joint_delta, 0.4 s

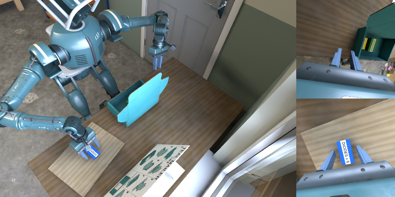R joints 88 64 -88 105 80 -77 36, 502 -310 30, 28 4 -96, 11 -99 -1, 65. L joints 74 68 -50 124 96 -93 56, 403 243 141, 26 -26 -93, -1 -96 27, 26. Torso joints 258. Base. Camera 899 -397 986, -37 43 -82, 71 70 5

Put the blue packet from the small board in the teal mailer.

R500500501499501501494488
